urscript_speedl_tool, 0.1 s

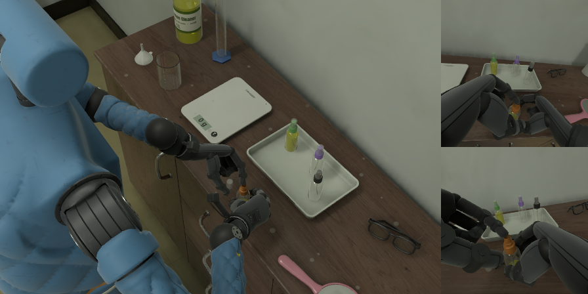R 38 1223 785, -26 68 69, 94 0 35, 26, tips 17 25 123, 25 67 125, 6 68 125, -14 43 57. L 11 1152 781, 40 74 -54, -68 -16 -72, 18, tips 16 -22 123, 26 -70 125, 6 -44 75, -13 -41 66. Camera 1273, -1 79 61, 100 2 0

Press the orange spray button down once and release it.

speedl(in_tool([0.000, 0.000, 0.000, 0.00, 0.00, 0.00]), a=5) # right
rq_move(224) # right
set_thumb([0.000, 0.000, 0.000]) # right
set_index([0.000, 0.000, 0.000]) # right
set_middle([0.000, 0.000, 0.000]) # right
set_ring([0.000, 0.000, 0.000]) # right
speedl(in_tool([0.020, 0.003, -0.049, 0.00, 0.00, 0.00]), a=5) # left
rq_move(201) # left
set_thumb([0.000, 0.000, 0.000]) # left
set_index([0.002, -0.012, -0.001]) # left
set_middle([0.000, 0.000, 0.000]) # left
set_ring([0.000, 0.000, 0.000]) # left
